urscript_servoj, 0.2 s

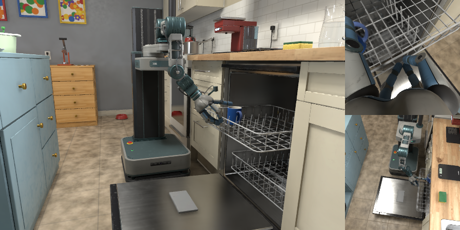R joints -15 20 87 95 -41 -19 63, 600 226 569, 34 60 -73, 35 -80 -49, 121, tips 0 -126 135, 13 0 157, 0 14 158, -14 0 158. Torso joints 539. Camera 1673 -328 869, -94 27 -22, 27 96 0
servoj([-0.2628, 0.3409, 1.5200, 1.6656, -0.7183, -0.3306, 1.0993])
rq_move(62)
set_thumb([0.000, -0.126, 0.135])
set_index([0.013, 0.000, 0.157])
set_middle([0.000, 0.014, 0.158])
set_ring([-0.014, 0.000, 0.158])
set_torso([0.539])

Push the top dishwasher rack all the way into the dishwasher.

servoj([-0.3508, 0.3069, 1.5409, 1.5934, -0.7096, -0.3544, 1.1869])
set_index([0.014, 0.000, 0.157])
set_ring([-0.013, 0.000, 0.158])
